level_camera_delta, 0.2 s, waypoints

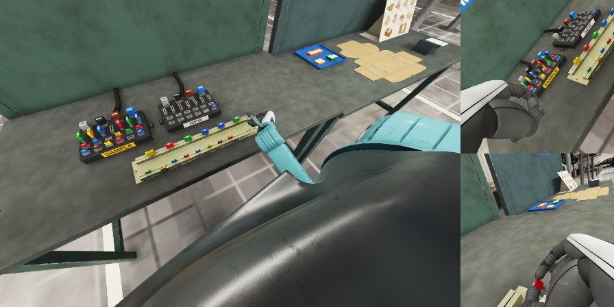R 100 474 485, -50 59 64, 79 0 62, 7, tips 18 31 107, 18 61 108, 6 45 63. L -428 290 -7, 0 100 0, 21 0 -98, 0, tips 33 -78 95, 29 -110 121, 6 -40 64. Base. Camera 527, 0 84 54, 100 0 0

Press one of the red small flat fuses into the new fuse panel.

R493501502508516505493t500503499i501496498m500500500 L500500500t500500500i500501500m500500500
